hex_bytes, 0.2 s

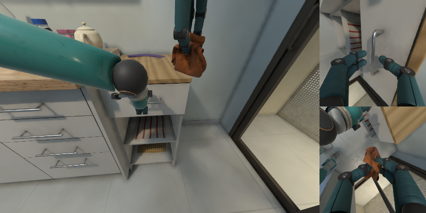R 59 28 258, 16 94 31, 42 -35 84, 3, tips 0 -8 144, 12 12 146, -12 12 146. L -70 251 374, -5 72 70, -5 -70 71, 28, tips 0 23 145, 12 -22 147, -12 -22 147. Base. Camera 352, 0 59 81, 100 0 0

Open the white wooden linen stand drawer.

800800800800800800FFF8008008008008008008008008008018068C7800800800C70800800800800800800800800800800800800
